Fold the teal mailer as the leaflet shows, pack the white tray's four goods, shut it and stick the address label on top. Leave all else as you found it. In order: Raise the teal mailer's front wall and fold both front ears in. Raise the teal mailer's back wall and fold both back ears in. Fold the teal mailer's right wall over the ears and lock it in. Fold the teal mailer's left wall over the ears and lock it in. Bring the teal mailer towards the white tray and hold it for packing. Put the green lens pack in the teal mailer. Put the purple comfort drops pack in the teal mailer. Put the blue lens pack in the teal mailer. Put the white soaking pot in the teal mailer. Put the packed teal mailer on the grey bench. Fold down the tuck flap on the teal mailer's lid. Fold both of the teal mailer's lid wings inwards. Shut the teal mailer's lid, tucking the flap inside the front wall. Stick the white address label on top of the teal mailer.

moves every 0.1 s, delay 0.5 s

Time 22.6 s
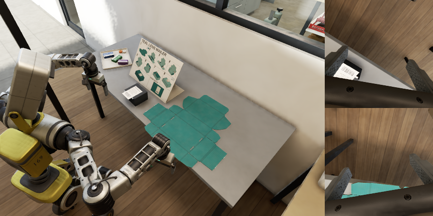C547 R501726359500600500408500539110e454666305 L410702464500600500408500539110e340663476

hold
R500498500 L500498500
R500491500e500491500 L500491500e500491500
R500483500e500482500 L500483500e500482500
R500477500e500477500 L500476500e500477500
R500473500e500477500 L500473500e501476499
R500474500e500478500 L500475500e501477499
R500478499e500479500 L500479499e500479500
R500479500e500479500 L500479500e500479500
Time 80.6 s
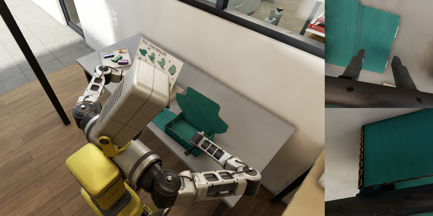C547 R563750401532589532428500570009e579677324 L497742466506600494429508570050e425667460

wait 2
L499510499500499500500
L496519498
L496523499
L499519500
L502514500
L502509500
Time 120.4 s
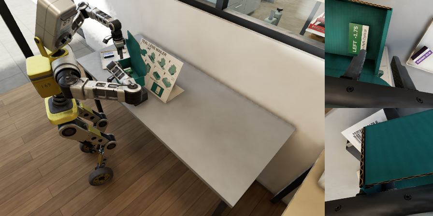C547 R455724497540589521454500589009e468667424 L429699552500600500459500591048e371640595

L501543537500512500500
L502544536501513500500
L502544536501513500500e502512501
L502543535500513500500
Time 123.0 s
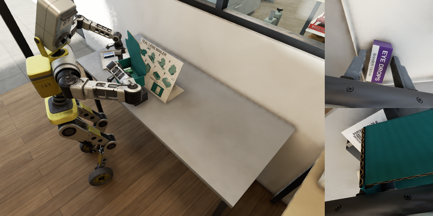C547 R455724497540589521454500589009e468666424 L417747602500600500506500600045e351663604

hold
L500500500500500500497
hold
L500500500500500500497
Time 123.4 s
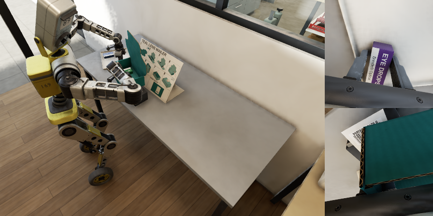C547 R455724497540589521454500589009e468666424 L417749602500600500506500600042e352664604

hold
L500500500500500500497
hold
L500500500500500500497
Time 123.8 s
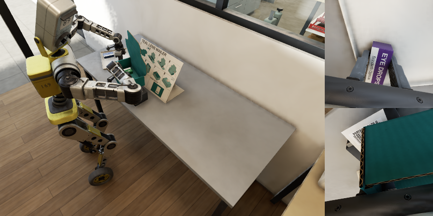C547 R455724497540589521454500589009e468666424 L417749602500600500506500600036e352664604

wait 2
Re500500499 L500476499e494488501
L500453497499499500500e488481501
L500444488498495499500e485483501
L499448477496491499500e488485500
L500452469494488499500
L500456463492486499500
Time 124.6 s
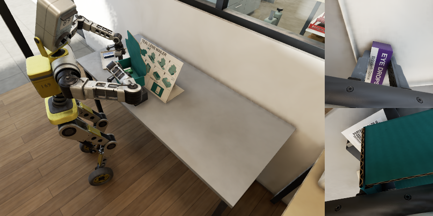C547 R455724497540589521454500589009e468666424 L417749602500600500506500600033e352664604

L500457461492485499500
L500457461492485499500
L502459459492485499500
L505464456492486499500e507484497
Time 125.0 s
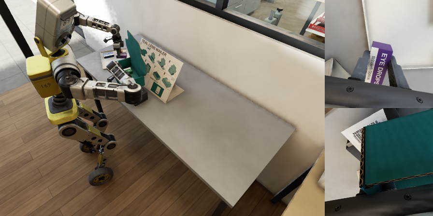C547 R455724497541589521454500589009e468666424 L417728597501600497499503600033e346657604

L512476451494489499500
L518488448496493499500
L521497447497495499500
L522501448497496500500
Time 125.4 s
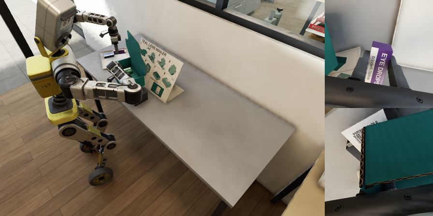C547 R455724497540589521454500589009e468666424 L417709581505599487478514597033e344652603

L522502448497496500500e543489485
L523503447497496499500e543488481
L523503447498497499500e543490478
L521503452498497499500e540493476
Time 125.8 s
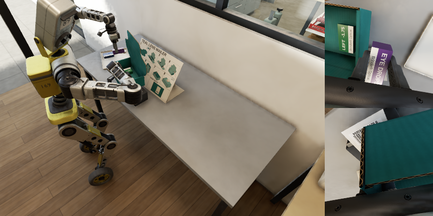C547 R455724497541589521454500589009e468666424 L422698560510597480463522590033e352646602

L514501470
L505500490
hold
hold
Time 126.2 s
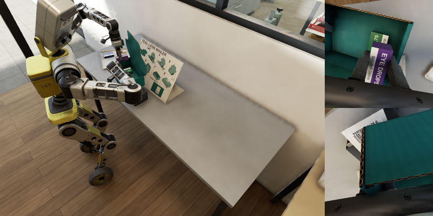C547 R455724497541589521454500589009e468666424 L432699538511597477458526587033e370641596

hold
L500500500
hold
L500501501
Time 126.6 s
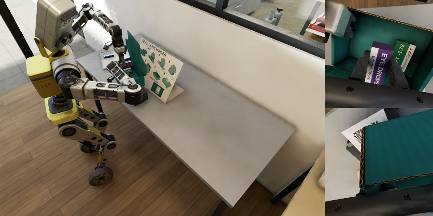C547 R455724497540589521454500589009e468667424 L438699524512596476455527585033e381639589

hold
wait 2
L502520495
L505539490
L506546488
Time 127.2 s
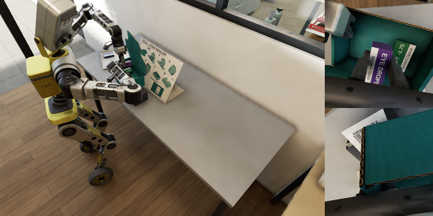C547 R455724497540589521454500589009e468667424 L438700525513596476456528585033e381639589

L506541489e517516492
L503530492e512509493
L502518495500499500515e507506496
L501507498
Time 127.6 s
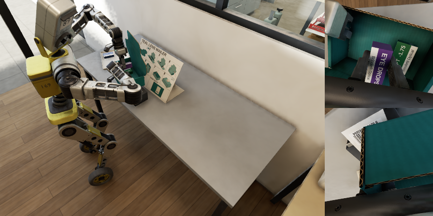C547 R455724497541589521454500589009e468667424 L439706524513596476456527585033e382641589

hold
hold
hold
hold
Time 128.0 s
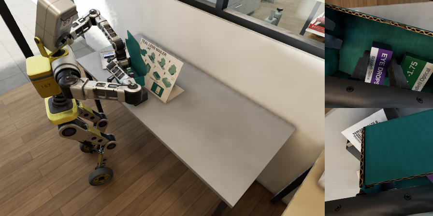C547 R455724497541589521454500589009e468666424 L441721520512596476456527585033e389648586

L497477506
L494455513500500500516
L491447519
L488454524
L485471535501501501500e466490517
L480487546502501501500e460498520
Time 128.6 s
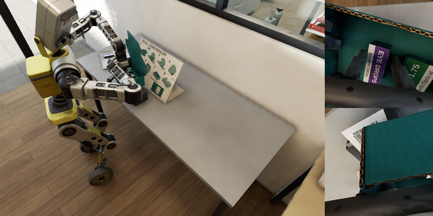C547 R455724497540589521454500589009e468666424 L441722519513596476455527585048e390648586

L477496552503501501500e456505521
L477498553503501501500e457509518
L477500553503501502500e459510514
L477502553503501502500
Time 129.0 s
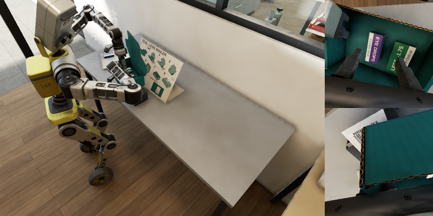C547 R455724497540589521454500589009e468666424 L437702527513596476455528585064e380641591

L476508552504501502500
L476515550504501502500
L476521548504501502500
L477525547504501502500
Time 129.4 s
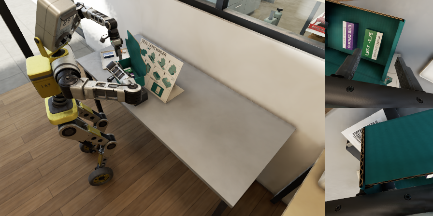C547 R455724497540589521454500589009e468666424 L428698548512597479456524586064e361643599

L477527546504501502500
L477527546504500502500e473512499
L476526545505501502500e477508497
L477526545505501502500
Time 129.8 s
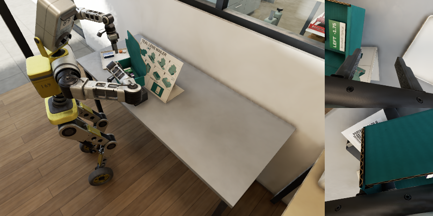C547 R455724497540589521454500589009e468666424 L417702570509598483457519588064e344649603

L477526546504501502500
L476527546504501502500
L476527546504501502500
L477526545504501501500
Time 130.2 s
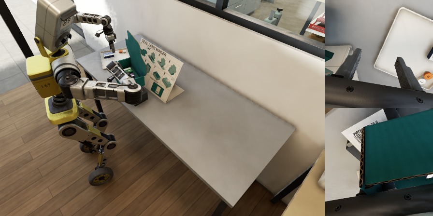C547 R455724497541589521454500589009e468666424 L407713589506599488457514589064e332656603

L478525544504501501500
L480523539504501502500
L488514524
L496504508502500500500
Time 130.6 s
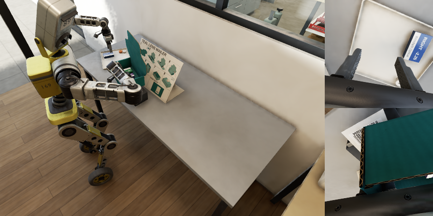C547 R455724497540589521454500589009e468667424 L396724609503600493459507591064e324660602

hold
hold
hold
hold
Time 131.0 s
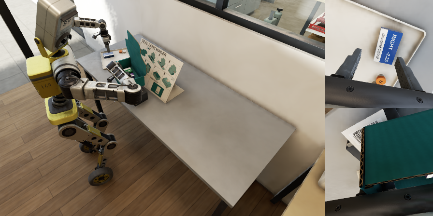C547 R455724497541589521454500589009e468667424 L386735627500600498460501592064e322662601

L500515500
L500529500
L500531500e511500503
L500524500500500500497
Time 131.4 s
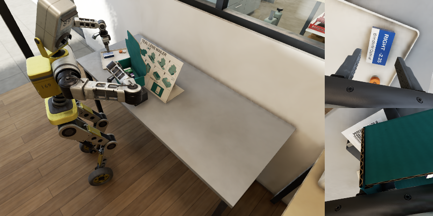C547 R455724497541589521454500589009e468667424 L385736629500600500460500592064e321662601

L500517500
L499512500500500500497
L500505500
hold
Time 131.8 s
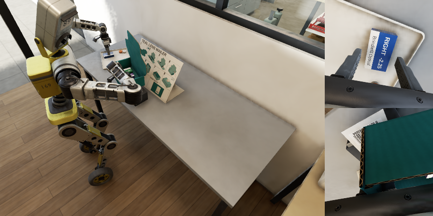C547 R455724497541589521454500589009e468667424 L385744629500600500460500592064e323663601

hold
L500500500500500500497
hold
L500500500500500500497
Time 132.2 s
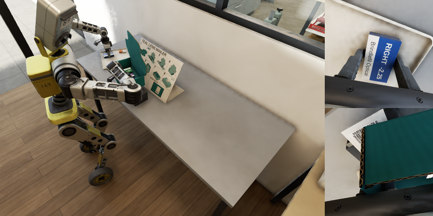C547 R455724497541589521454500589009e468666424 L385751629500600500460500592058e327663602

hold
L500500500500500500497
hold
L500500500500500500497
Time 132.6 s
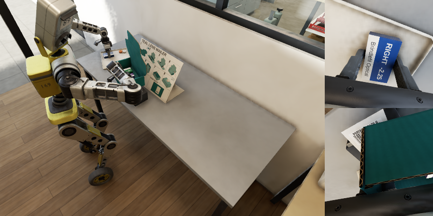C547 R455724497541589521454500589009e468666424 L385751629500600500460500592055e327663602

hold
L500500500500500500497
hold
hold
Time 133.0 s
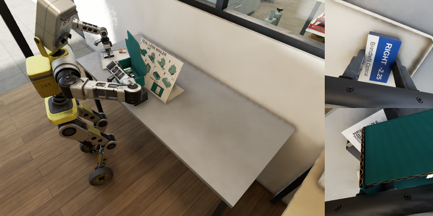C547 R455724497541589521454500589009e468666424 L385751629500600500460500592049e327663602

L500476499
L501454497500500500497
L507447487
L513455475500499500500
L519464464
L522472457
L523475454499499500500
L524476454499498500500e519488503
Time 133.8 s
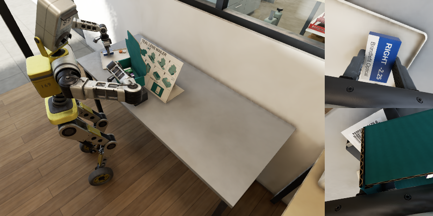C547 R455724497541589520454500589009e468666424 L385741629500600500460500592049e323662601

L524476454
L524475454500499500500
L523476454
L523476454499499500500
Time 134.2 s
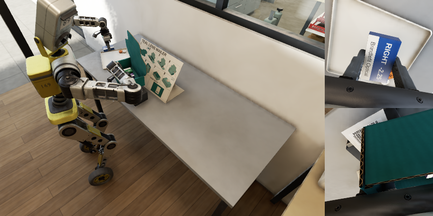C547 R455724497541589520454500589009e468666424 L393725615500600501459500591049e323660601

L524476454e536480498
L524476454500499500500e539477495
L524477454500498500500e541479492
L525481453e542481489
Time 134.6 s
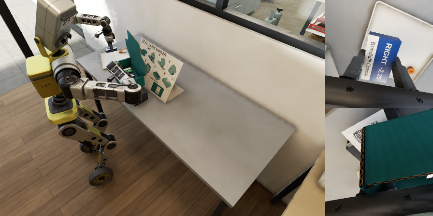C547 R455724497541589520454500589009e468666424 L404715595500600500457500590049e332655603

L527488453499499500500e545483485
L528495452e547486482
L529500452e548490478
L529503453e546493475
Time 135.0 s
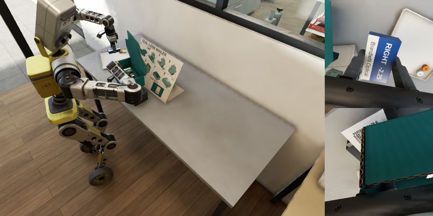C547 R455724497541589520454500589009e468666424 L414704576500600501456500590049e347647602

L525504460500499500500e539496476
L518503470e528498481
L510501484e513498490
L503500495499500499500
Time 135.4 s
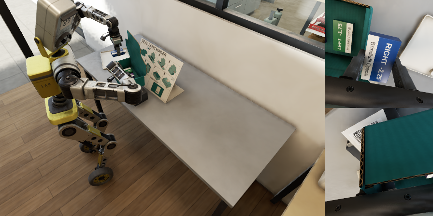C547 R455724497541589520454500589009e468666424 L426699556500600500454500589049e367640597

hold
hold
L500520500
L500539500
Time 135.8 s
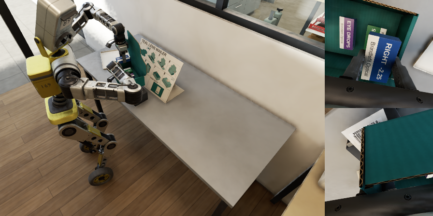C547 R455724497541589521454500589009e468666424 L437700539499600501454499589049e384637587

L499543500
L499534500
L499522500
L500512500500500500509
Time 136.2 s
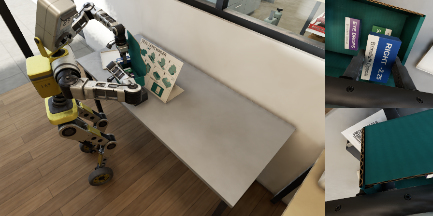C547 R455724497540589521454500589009e468666424 L437700537500600500454500589049e385637586

hold
L500501500
hold
hold
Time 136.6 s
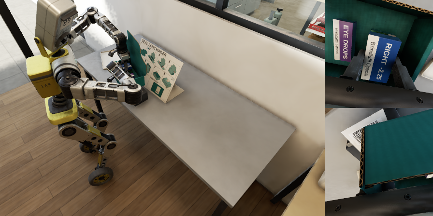C547 R455724497540589521454500589009e468666424 L437716537500600500454500589049e387645587

hold
L500476500e496486499
L499454502500500500484e490476500
L493452512500502500500e481477506
L486464524500504500500e473487514
L479479537500506500500e464497521
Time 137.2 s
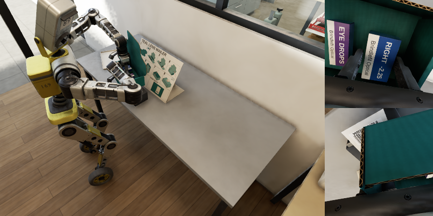C547 R455724497541589520454501589009e468666424 L437719537500600500454500589058e388647587

L473491545500507500500
L471497549501508500500
L472498550501509500500
L474501550500509501500
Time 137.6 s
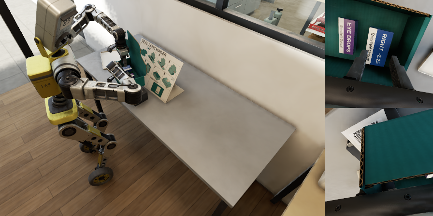C547 R455724497541589520454500589009e468666424 L436705539500600500455500589042e384639588

L477505551500509501500e458513511
L482512551501511501500e464515508
L487518551501512500500e471515505
L491524551500513500500
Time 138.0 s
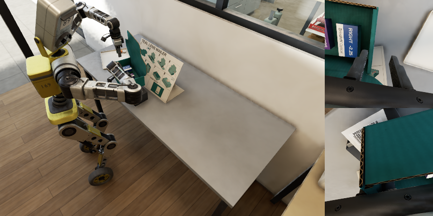C547 R455724497541589520454500589009e468666424 L426699557501600500464501593042e365641597

L493526550500514500500
L494527549501514500500
L494527549501513500500
L494527550501513500500
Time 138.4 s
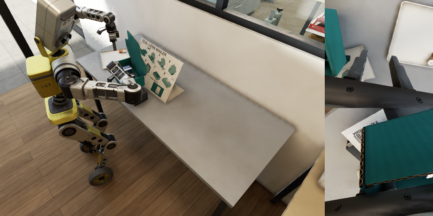C547 R455724497541589520454500589009e468666424 L415701579500600500478500597042e347647602

L494527550501514500500e502507501
L494527549501514500500e507505501
L495527549500513500500e511507501
L495527549500513499500e515509501
